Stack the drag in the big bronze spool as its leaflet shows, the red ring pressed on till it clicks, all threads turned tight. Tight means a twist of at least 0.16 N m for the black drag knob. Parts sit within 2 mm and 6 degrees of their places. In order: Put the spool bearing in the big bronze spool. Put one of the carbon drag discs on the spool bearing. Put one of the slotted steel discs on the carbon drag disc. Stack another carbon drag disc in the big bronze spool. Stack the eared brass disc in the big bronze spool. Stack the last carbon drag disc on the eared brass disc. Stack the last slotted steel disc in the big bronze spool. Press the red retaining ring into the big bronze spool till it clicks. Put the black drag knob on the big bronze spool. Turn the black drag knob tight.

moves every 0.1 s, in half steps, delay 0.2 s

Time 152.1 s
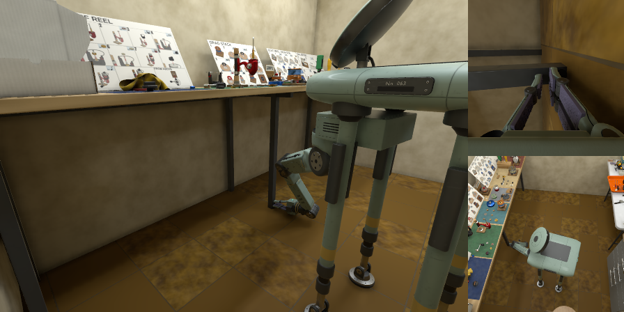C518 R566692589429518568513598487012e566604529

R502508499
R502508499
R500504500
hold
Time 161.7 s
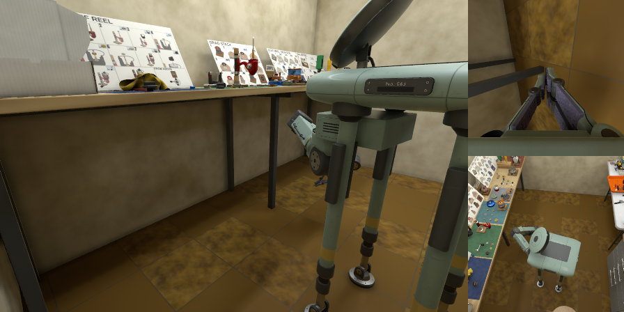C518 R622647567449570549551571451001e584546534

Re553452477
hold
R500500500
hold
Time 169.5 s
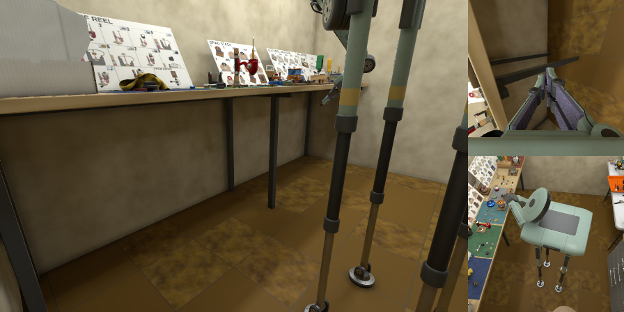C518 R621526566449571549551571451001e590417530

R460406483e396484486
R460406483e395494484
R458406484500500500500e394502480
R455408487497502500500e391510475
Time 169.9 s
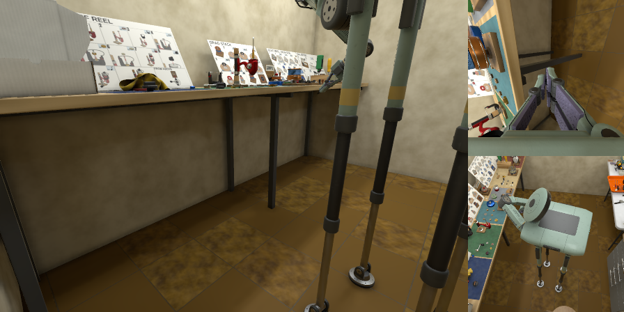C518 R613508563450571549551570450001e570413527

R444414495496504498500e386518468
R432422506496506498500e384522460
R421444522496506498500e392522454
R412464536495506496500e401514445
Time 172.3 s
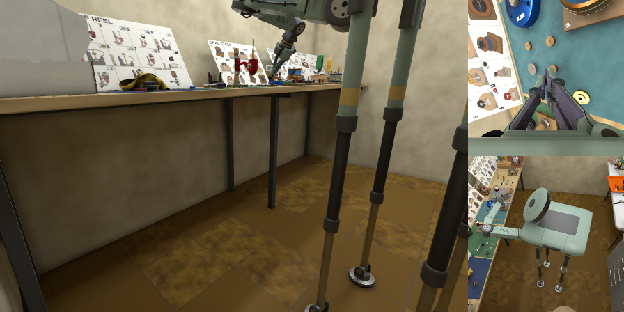C518 R554490590466582547548558434001e513430497

R500520500524500519500
R498520501527500520500
R498520501528500521500
R498522501528500521500
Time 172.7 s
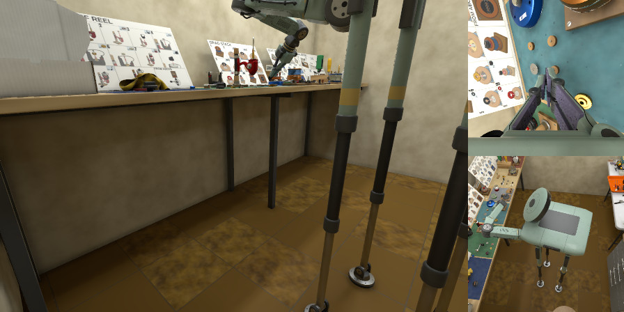C518 R554493591457569559540572444001e513431498

R500522500528500521500
R500522500527500520500
R500516500521500514500
R500514500510500507500
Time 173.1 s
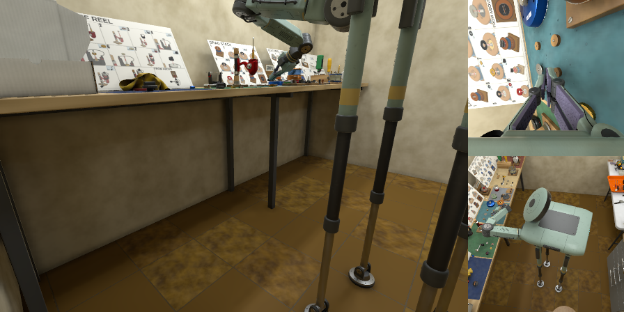C518 R554498591449549570529587460001e515434502

R500512500
R498512501
R498512501500500500500
R500510503
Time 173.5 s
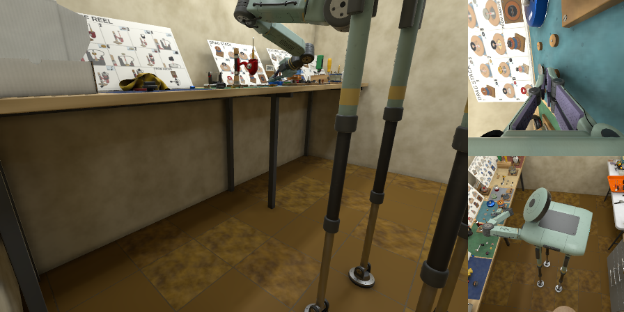C518 R554500591447544573526590465001e515437503

R500510503
R498508501
hold
hold
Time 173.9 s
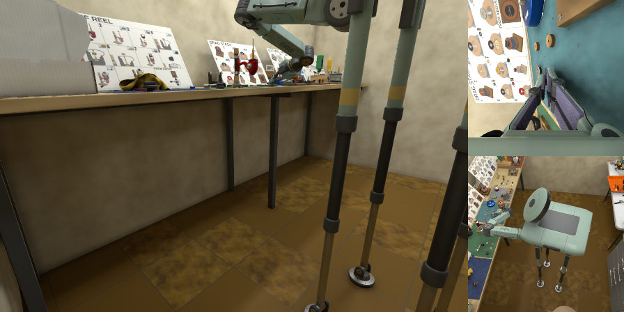C518 R553502591447544573526590465001e516438504

hold
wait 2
R500500500500500500510
R500500500500500500507
hold
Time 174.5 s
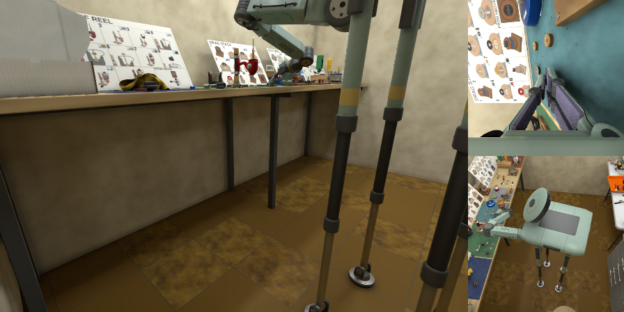C518 R553502591447544573526590465001e515438504

hold
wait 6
R502500499
R505500496
R507500492
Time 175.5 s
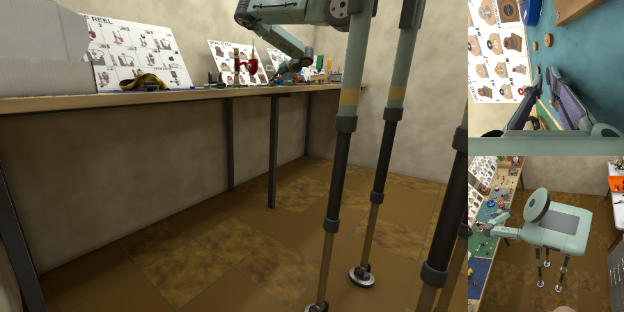C518 R553502591447544573526590465013e515438504

R507500490
R507500490
R506500491
R507500492
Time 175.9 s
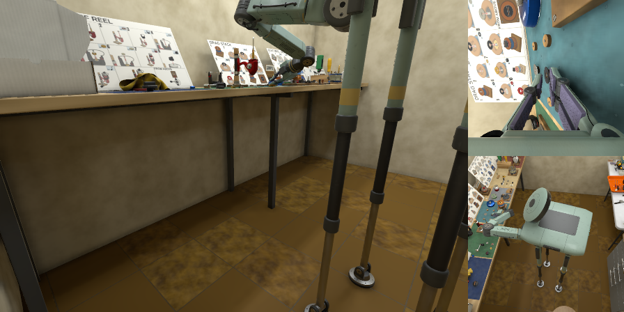C518 R555502589447544573526590465013e516438504

R508500491
R508492491
R505478494
R502470496
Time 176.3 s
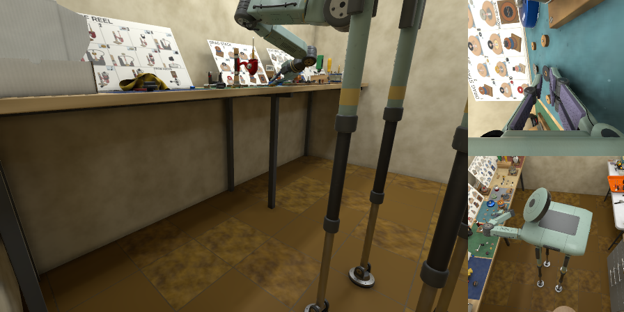C518 R556502587447544573526590465013e516438504

R500472497
R500482497
hold
hold
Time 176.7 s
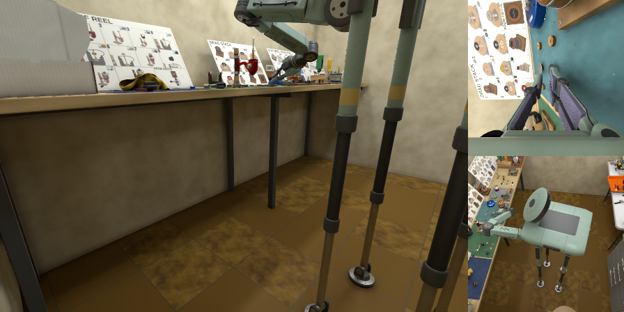C518 R557497587447544573526590465013e515435503

hold
R496500505491500494530
R493500508480500487500
R491500512472500479500
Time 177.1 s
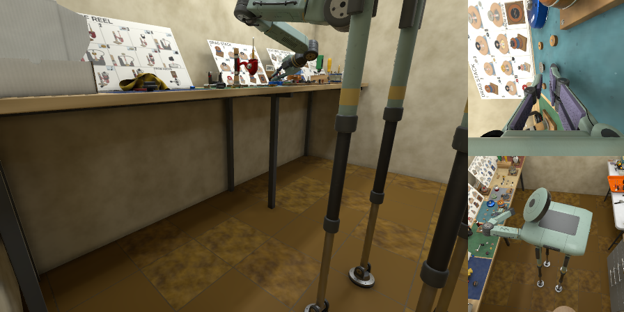C518 R556497587448546572527589462013e515435502

R491500512466500475500
R492500513466502475500
R492498513465502474500
R491498512465500474500
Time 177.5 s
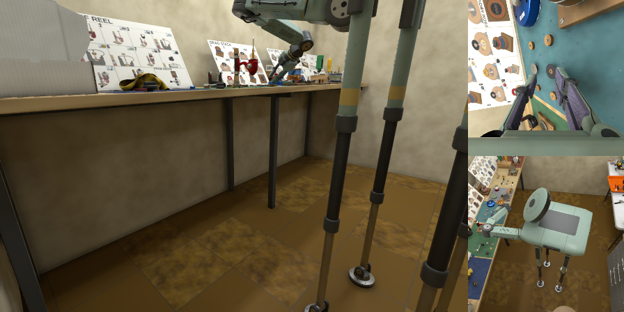C518 R555497589457568559540573445043e513433498

R490498513464500475500
R490500513464502475500
R492498513465502474500
R493498510465500474500
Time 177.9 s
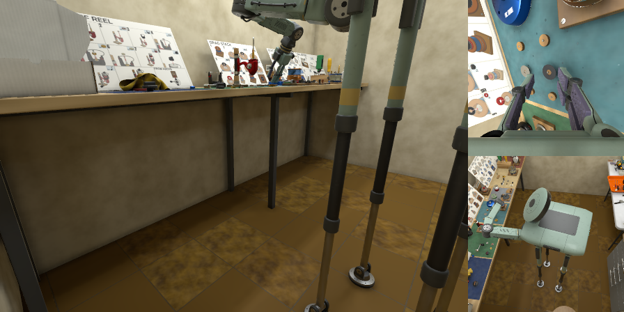C518 R553496592471587539550549429043e513433499

R493498510466500475500
R491498512466500475500
R492498513468500477500
R494500509473500480500
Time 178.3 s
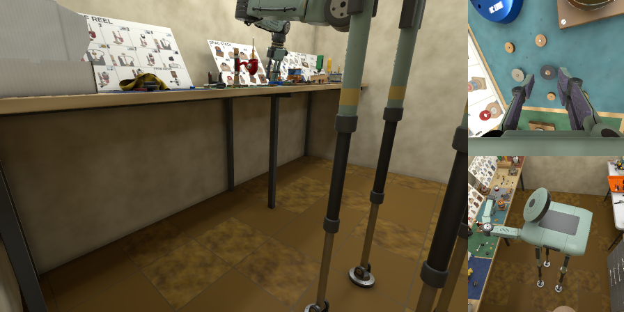C518 R551496594489598516557520420043e516436504

R496500505479500486500
R497498502490500493500
R498498501496500498500
R500500500
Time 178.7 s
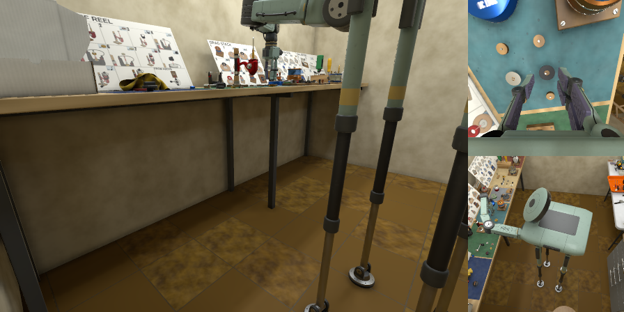C518 R550495596500600500558500418043e521439510

hold
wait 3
R501512502
R503522500
R502530499
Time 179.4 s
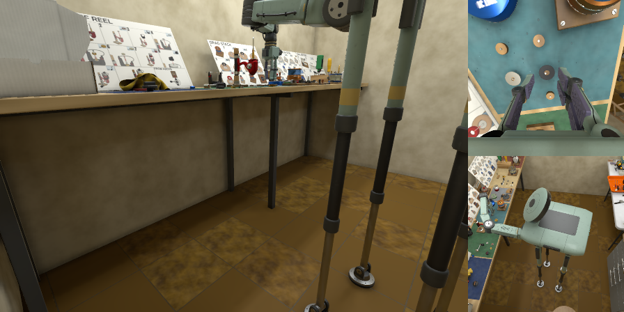C518 R550495596500600500558500418043e521439510

R502526499
R500524500
R500520500
hold
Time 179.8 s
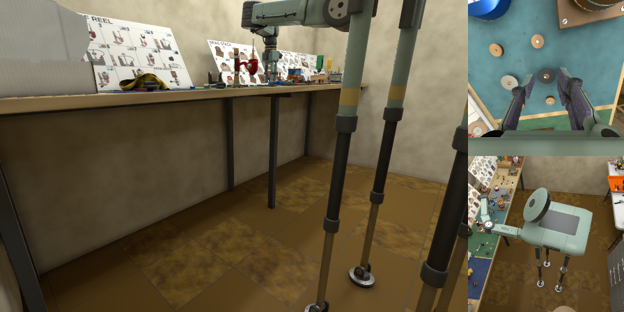C518 R551501596500600500558500418043e521442510

hold
hold
hold
hold
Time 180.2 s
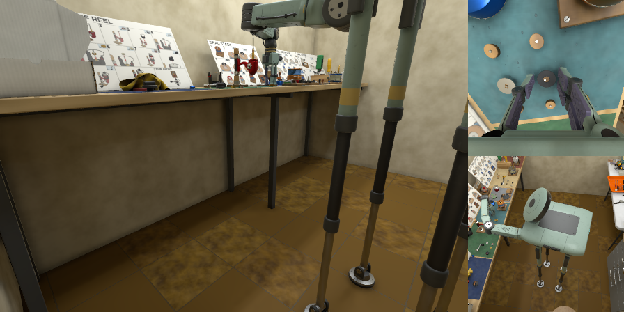C518 R550503596500600500558500418043e521443510

R500500500500500500487
hold
hold
hold
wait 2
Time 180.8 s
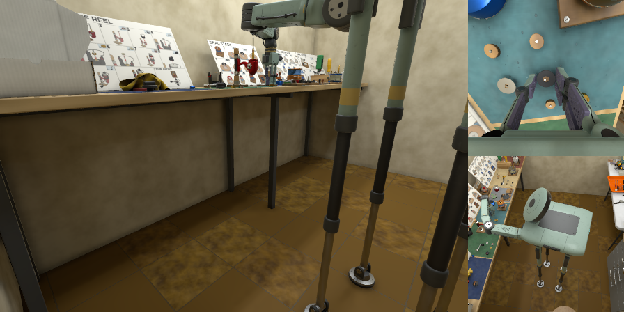C518 R550503596500600500558500418033e521443510

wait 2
R500492500
R501482502
R506470501
R512460503
R533444507
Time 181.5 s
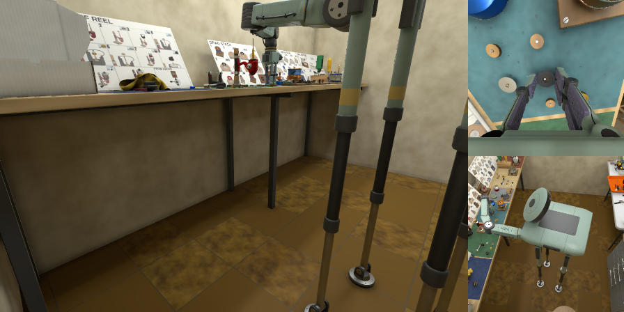C518 R551501596500600500558500418033e521441510

R557428512
R572422516
R580420517
R587434519
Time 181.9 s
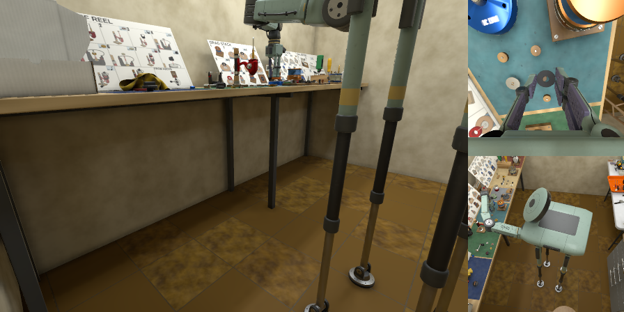C518 R559488598500600500558500418033e527434515

R593448520
R592472518
R580492517
R552510513
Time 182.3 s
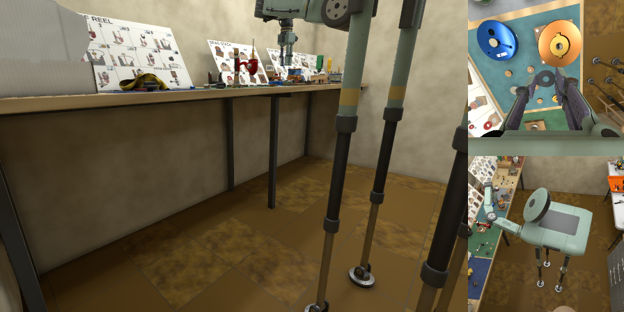C518 R577475601500600500558500418033e540429522

R528516507
hold
R503504500
hold
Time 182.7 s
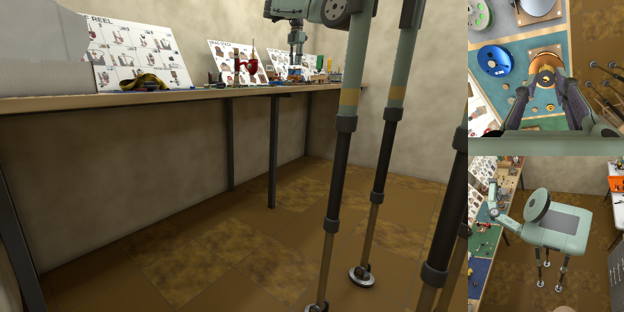C518 R586477604500600500558500418033e544430525

hold
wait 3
R500504500
R499508498
R499512498
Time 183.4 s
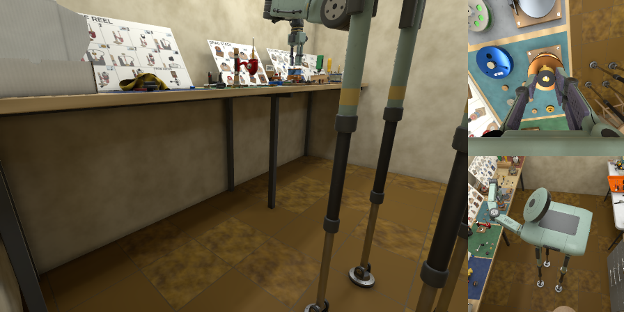C518 R587477604500600500558500418033e544430525

R500514500
R502514499
R502512499
hold
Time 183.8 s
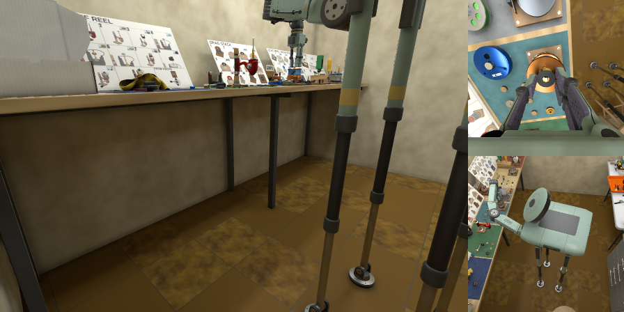C518 R587481603500600500558500418033e544431525

hold
R498500501
hold
R500500500500500500510
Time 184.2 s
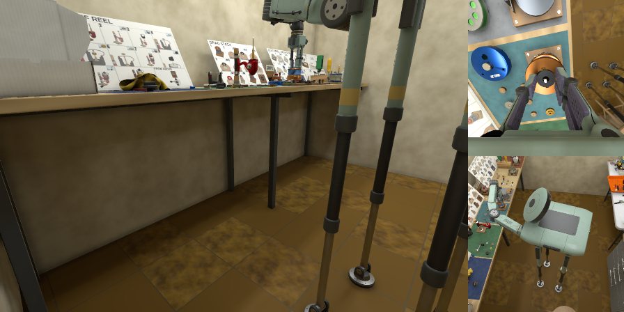C518 R587481603500600500558500418033e543432525

hold
hold
R500500500
hold
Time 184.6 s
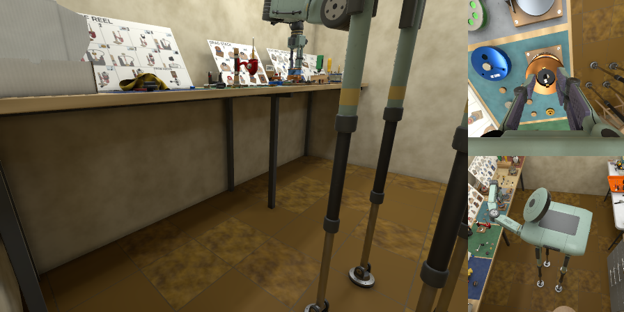C518 R587481603500600500558500418044e543432525

hold
R500484500
R493468500
R461466505
R426482508
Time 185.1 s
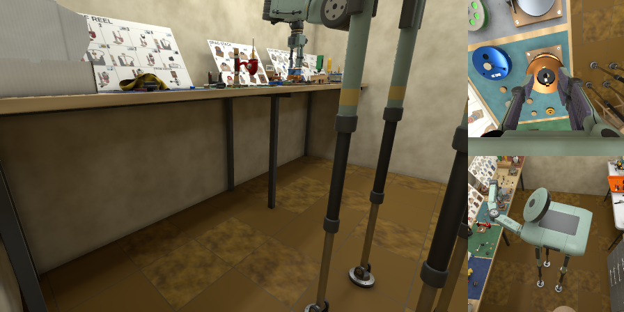C518 R586478603500600500558500418044e544430525

R403508511
R396528511
R397542513
R397544513
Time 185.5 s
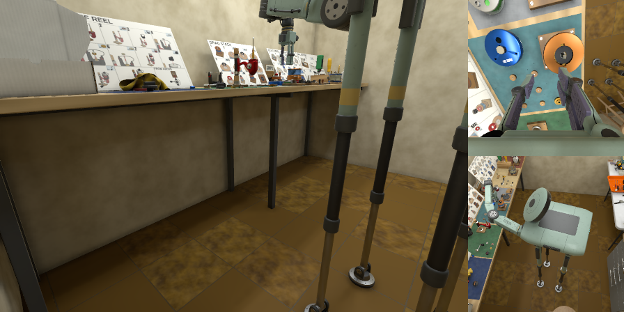C518 R568478605500600500558500418044e538431521

R396546511
R400544510
R410544510500500500500
R429542509
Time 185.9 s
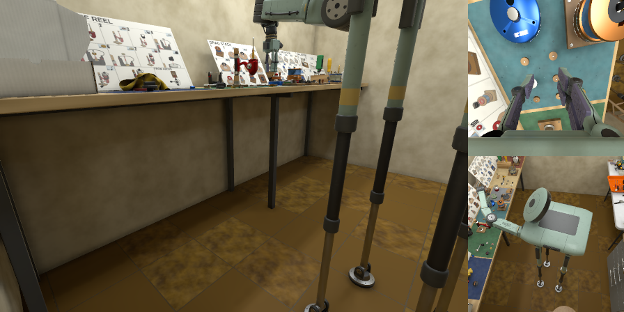C518 R547487608500600500558500418044e532436519

R455536507
R480526503
R496512501
hold
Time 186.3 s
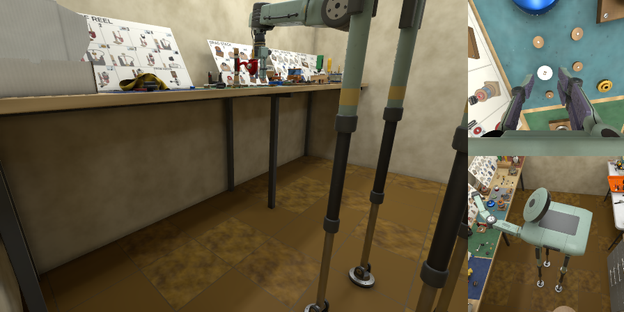C518 R537495609501600500557500418044e531440519

R500500500
hold
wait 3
R498510501
R498522501
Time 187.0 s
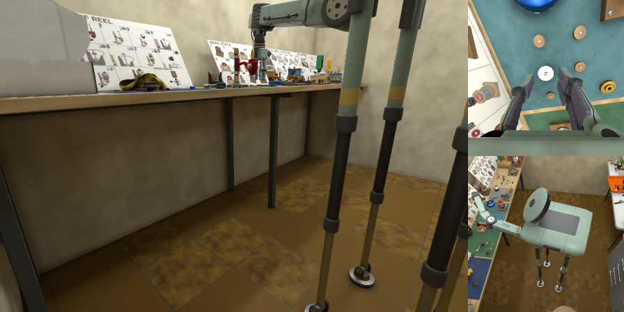C518 R537495609500600500557500418044e531441519

R498530501
R500528500
R500524500
R500518500
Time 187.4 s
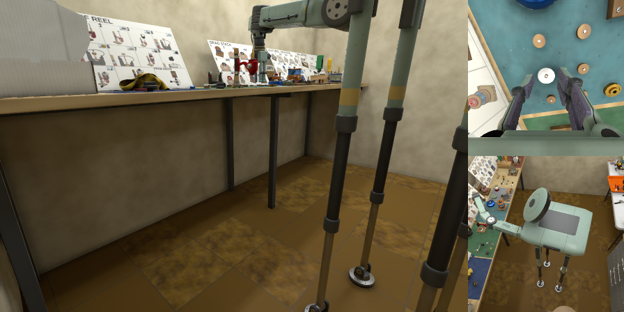C518 R536500609500600500557500418044e531443519

R500510500
hold
hold
R500500500500500500487
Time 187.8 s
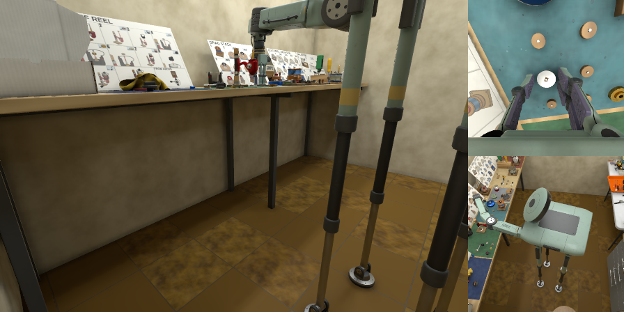C518 R536503609500600500558500418044e530444519

hold
hold
hold
hold
hold
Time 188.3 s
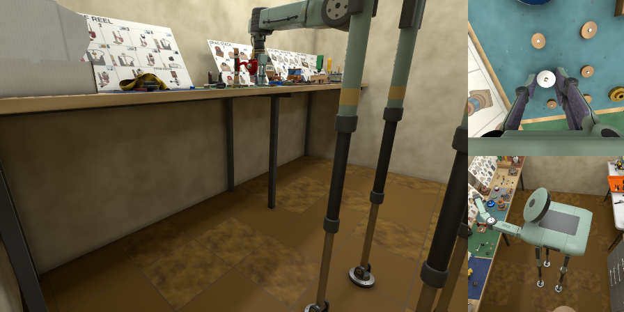C518 R536503609500600500558500418034e530444519

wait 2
R500492500
R502482499
R506470498500498500500
R516462498500494500500
R540448497500484500500
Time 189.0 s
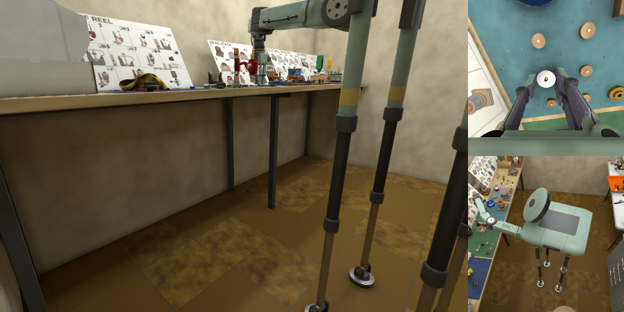C518 R537501609500600500558500418034e531443519

R567438492500476500500
R583432490500472500500
R590434490500470500500
R593442490497470500500
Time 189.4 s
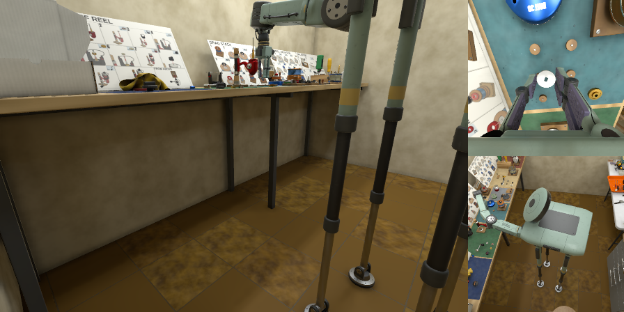C518 R546489608500600501568500426034e532436519

R597448489499470498500
R602458488499470498500
R606470488500470500500
R597488489500472500500
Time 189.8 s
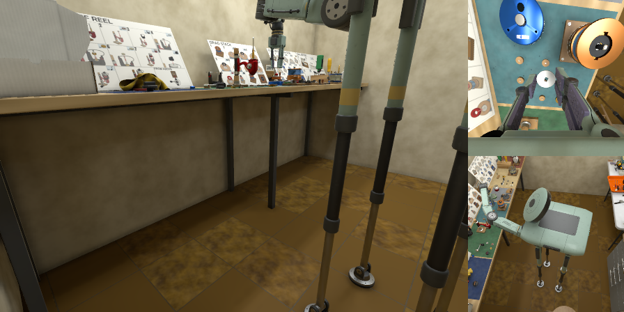C518 R568477606500600500583500445034e538430521

R580502493500476500500
R554512495
R530516497499496498500
hold
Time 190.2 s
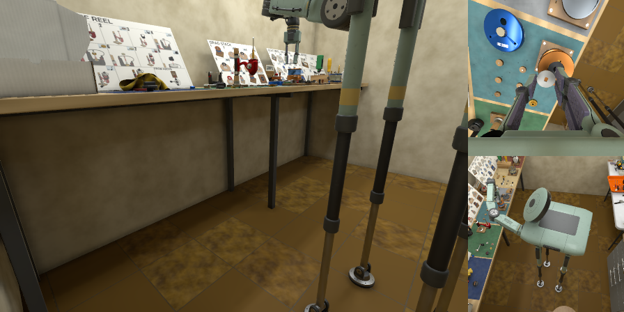C518 R584476604499600500591500459034e545428524

hold
hold
R500500500
hold
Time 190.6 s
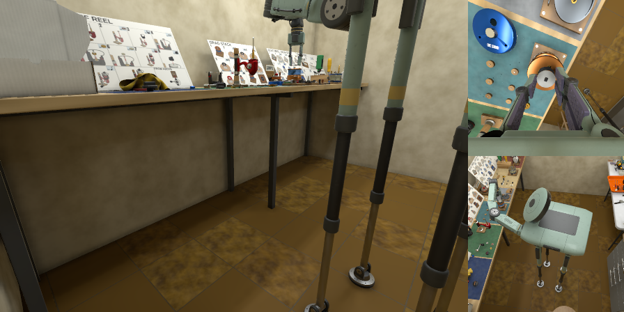C518 R587477604500600500591500459034e545429525

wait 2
R500504500500498500500
R500508500
R500512500
R498514501
R498514501
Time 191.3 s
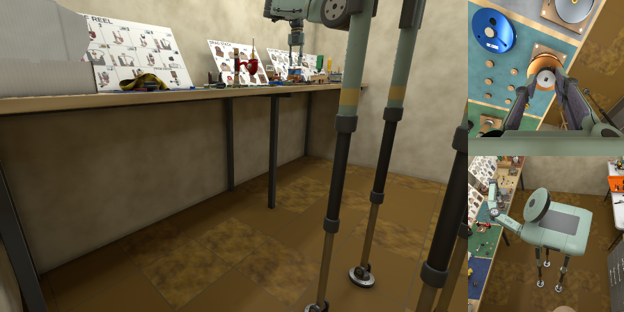C518 R587478604500600500592500460034e545429525

R500512500
hold
R500502500
hold
